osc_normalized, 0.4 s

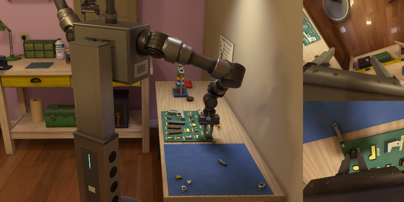R 358 -419 16, 0 0 -100, -56 83 0, 22. L 366 430 578, 0 0 -100, 0 100 0, 110. Base. Camera -1204 -1049 863, 78 51 -36, 54 -84 0

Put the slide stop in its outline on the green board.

[0.000, 0.000, 0.002, 0.000, 0.000, 0.000, 0.44, 0.000, 0.000, 0.000, 0.000, 0.000, 0.000, -1.00, 0.000, 0.000, 0.000]
